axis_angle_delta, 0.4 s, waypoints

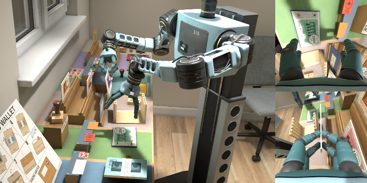R 357 -332 175, 30 76 -58, 86 -48 -18, 0, tips 19 -6 130, 19 6 131, -19 6 131, -19 -6 130. L 423 -26 132, 28 -14 -95, 85 -42 31, 112, tips 19 66 131, 19 -66 131, -19 -66 131, -19 66 131. Base. Camera 959 1081 795, -44 -79 -42, -89 46 6

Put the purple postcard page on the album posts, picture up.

right position: 5.1 9.3 6.1; rotation: 0.49 0.87 0.01 21.2; thumb: 0.0 2.0 -1.3; index: 0.0 -3.1 -2.2; middle: 0.0 -3.1 -2.2; ring: 0.0 3.0 -2.1
left position: -0.4 -5.7 9.4; rotation: -0.45 -0.89 -0.07 22.3; thumb: 0.0 0.0 0.0; index: 0.0 0.0 0.0; middle: 0.0 0.0 0.0; ring: 0.0 -0.1 0.0
base: 0.0 0.0 0.0
